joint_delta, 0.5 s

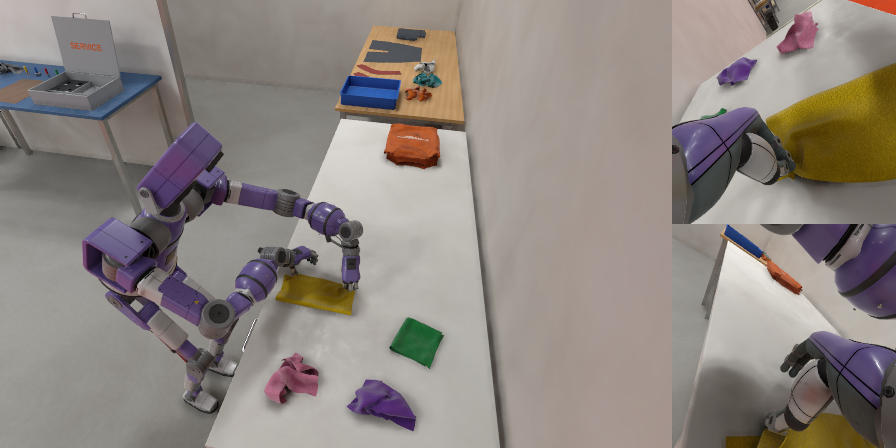R joints 95 6 -87 95 -136 47 -152, 440 228 827, 8 19 -98, 38 90 21, 60, tips 15 9 124, 21 84 125, 4 85 125, -13 85 121. L joints 94 33 -56 58 85 -73 -52, 631 192 822, -4 9 -99, -39 91 10, 0, tips 13 -46 122, 21 -44 124, 4 -46 125, -13 -47 122. Torso joints 371. Base. Camera 897 -719 1956, -24 71 -66, 94 34 2

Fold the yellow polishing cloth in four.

R511497505502511508500501t500500500i500500500m500500500r500500500 L502508500511507501503500t503506499i501488501m499487500r500483501 B500500500
